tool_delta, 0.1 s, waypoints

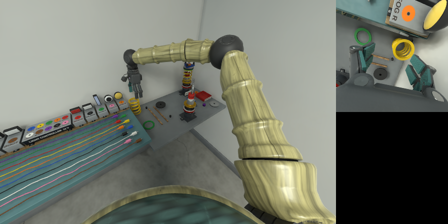R -225 427 668, -8 100 -4, -58 -1 81, 89. Base. Camera 1342, 0 67 74, 100 0 0

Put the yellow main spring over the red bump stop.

R496509499499508513500 B500500500
